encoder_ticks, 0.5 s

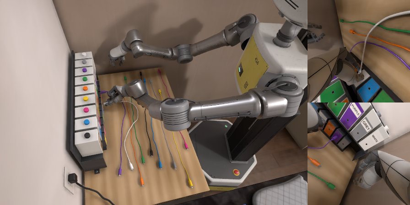R joints 44 18 -16 83 12 -83 5, 787 -245 116, 7 -25 -97, 97 26 0, 9, tips 16 33 134, 17 68 135, 7 48 80, -11 43 71. L joints 81 26 -109 76 19 -38 19, 811 12 59, 76 40 -52, -25 91 34, 2, tips 16 -38 134, 18 -62 136, 7 -49 68, -11 -46 60. Torso joints 645. Base. Camera 568 691 966, -2 -61 -79, -100 -3 4
2544,2254,1864,2990,2186,1109,2108,9,16,33,134,17,68,135,7,48,80,-11,43,71,2966,2340,806,2911,2260,1611,2262,2,16,-38,134,18,-62,136,7,-49,68,-11,-46,60,645,0,0,2048

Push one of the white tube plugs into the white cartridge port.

2544,2254,1864,2989,2186,1110,2107,9,15,33,134,16,68,136,7,48,80,-11,44,71,2966,2341,805,2901,2264,1621,2257,0,20,-66,122,22,-34,123,7,-49,67,-11,-47,60,645,0,0,2048
